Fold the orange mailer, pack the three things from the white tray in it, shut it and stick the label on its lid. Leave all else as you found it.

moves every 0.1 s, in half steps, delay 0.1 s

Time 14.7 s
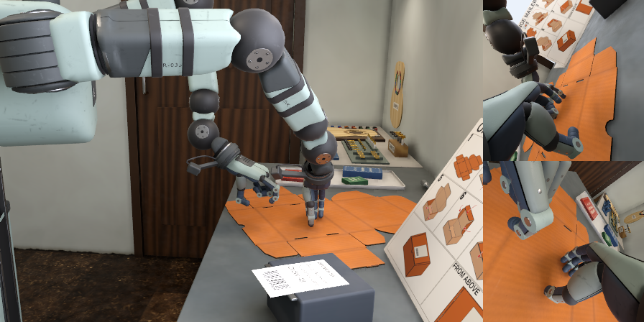C514 R537594492502600494514505599042t513515604i517575605m503564605r490565602e502499427 L511585491526596500411524540031t512490591i513431592m505463563r492466556e472477520

R480542486i504483500
R479542484i504482500
Ri504480499 L497500500
Ri503479499 L477504497
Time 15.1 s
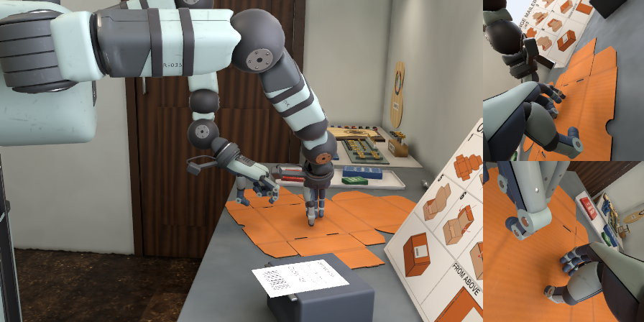C514 R538594492502600495515505599041t513515604i517573605m503564605r490565602e502499427 L511585491526596500411524540031t512490591i513431592m505463563r492466556e472477520

R478544483i503478498 L456510495
Ri502477498 L451516492
Ri501478497 L456524489e510532510
L466536485e514550523
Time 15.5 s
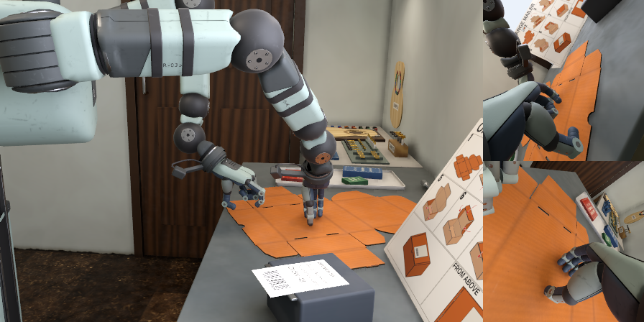C514 R537594493502600494514505599036t513515604i520563605m503564605r490565602e502499427 L502587490526596500412524540031t512490591i513431592m505463563r492466556e473479519

R486544477 L479542484
Ri499493499 L492528489
R491542476i499498500m500506502 L499510496
Ri499500502m500507503
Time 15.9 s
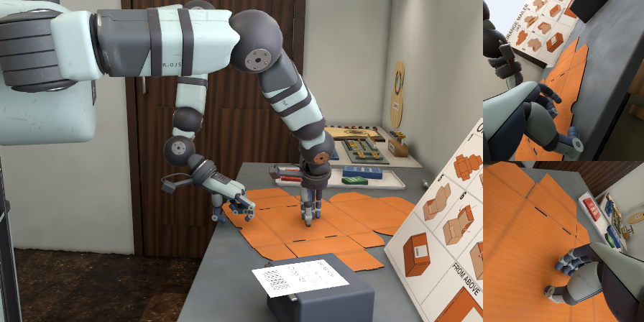C514 R536595493501600493513507599028t513515604i520552603m503559603r490565602e502499428 L498594488526596500412524540031t512490591i513431592m505463563r492466556e475488521

Ri499503502m500509503
R491542476i499504503m500509504
Ri499506503m500509504
Ri499508503m501510504 L506502497
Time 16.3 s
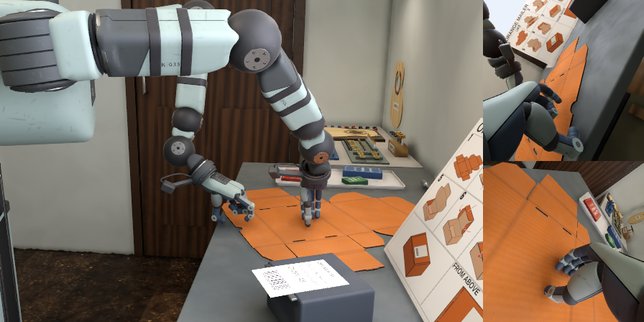C514 R536595493501600492513507599029t513515604i519553603m503561604r490565602e502499428 L498594488526596500412524540031t512490591i513431592m505463563r492466556e475488521

Ri499510503
Ri500511503m501510504 L504502499
Ri499513503
R493544481i499514502m501510503
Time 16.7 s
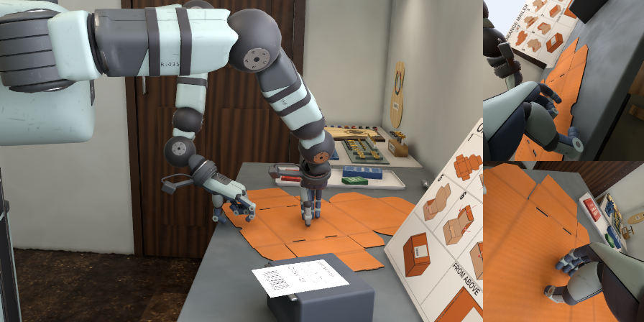C514 R536594492501600493513507599031t513515604i519555604m503563604r490565602e502499428 L498594487526596500412524540031t512490591i513431592m505463563r492466556e475488521

R493544481i499516502m501510503
R495542483i499517502 L506504506
R493542484i498517501 L511510512499498501500
Ri498518501 L515512513
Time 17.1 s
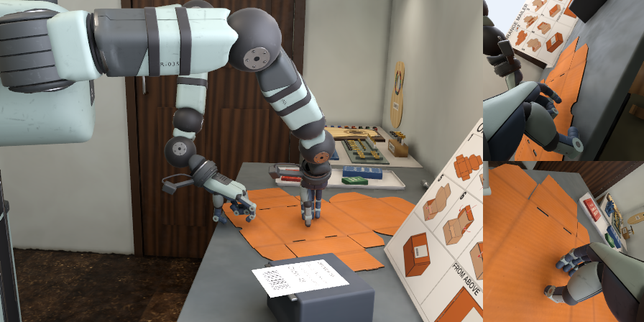C514 R536594491501600493513507599034t513515604i519558605m503565605r490565602e502499428 L498594488526596500411524540031t512490591i513431592m505463563r492466556e475488521

Ri497518501m501507503 L515512516
R493540487i497517501m501507504 L511510512
Ri497515501m501506503
Rm501505503 L506508506
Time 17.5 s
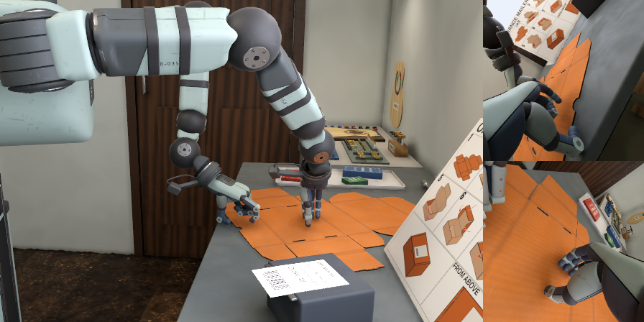C514 R536594491502600493513507599038t513515604i517565605m503567606r490565602e502499427 L500595490526597499411524539030t513490591i513431592m505463563r492466556e475489521

L506506506
Ri498513500m501504502 L511504506t499501500
Rm501503502 L517504506
Ri499513500 L521504507t499501500
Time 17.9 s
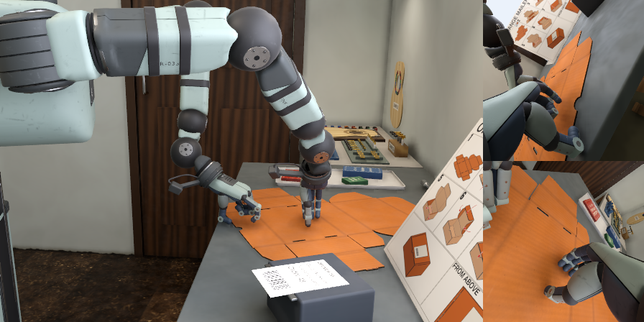C514 R536594491502600493513507599038t513515604i517564605m503566606r490565602e502498427 L501595490526597500411524539031t513490591i513431592m505463563r492466556e475488522

R493540490 L524504510
Rm501502502 L525504509
R494540491 L521506507t496498500
Ri499512501m501501502 Lt495496500
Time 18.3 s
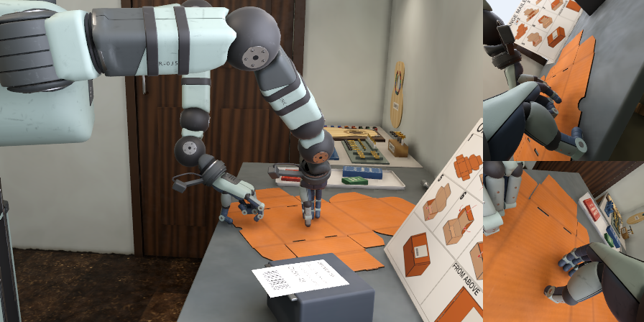C514 R536594491502600493513507599038t513515604i517565605m503567606r490565602e502498427 L503595491524597499411523539034t517494591i513431592m505463563r492466556e475488522

R494542491m501500502 Lt494495499
Ri500512501 Lt493495499
Rm501500502 L520504506501498496500t492494499
L524498507501492496500t491494499
Rm501499501 L525496509
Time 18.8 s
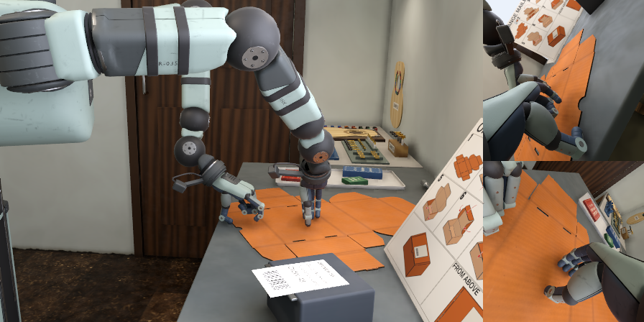C514 R536594491502600493513507599037t513515604i517564606m503566606r490565602e502499427 L503595491525597500410523537034t517494592i513431592m505463563r492466556e475487522

L521496507499496496500t491493498
Ri501512500 L521496507t490492497
Ri501510500m501498500 L521498505t491492496
L521494505500500494500t491491496
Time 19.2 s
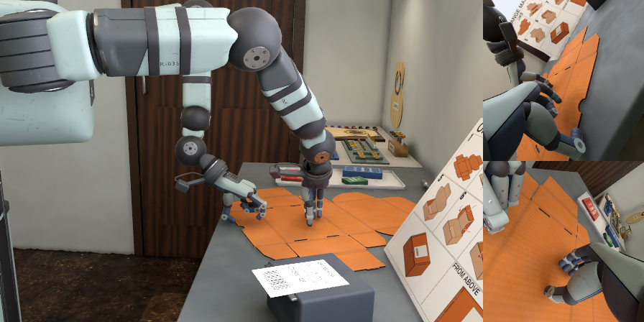C514 R536594491502600493513507599038t513515604i516566606m504566606r490565602e502499427 L504594492525597500409523534034t515493592i513431592m505463563r492466556e475487524

Ri502509500 L523490506499500490500
Ri502505500m500498500 L523484506499502490500t493492496
Ri503501500m500499500 L524478507497502489500t494492496
Ri504497501 L527472508t495493496
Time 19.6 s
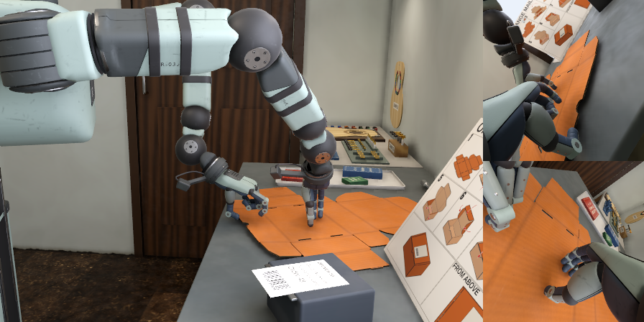C514 R537594491502600493514506599041t513515604i514574605m504564606r490565602e502499427 L505592492529596499410527534031t511490592i513431592m505463563r492466556e475487523

R483542488i504495501 L532468508
R483544488i505493501 L538468511501500499500t495493495
Ri505491501 L541472508504500504500
Ri505489501 L538482508504500507500t495494496
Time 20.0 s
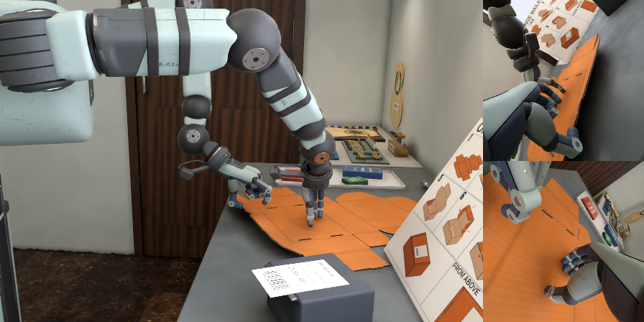C514 R537594492503600494514506599041t513515604i514573605m504563605r490565602e502499427 L507586493529596499410527534029t511489590i513431592m505463563r492466556e473481524

R483546486i505488501 Lt496496497
R483548486i505486501 L521504502501502499500
Ri505485501m500501500 Lt498500498
Ri505484501 Lt499501499
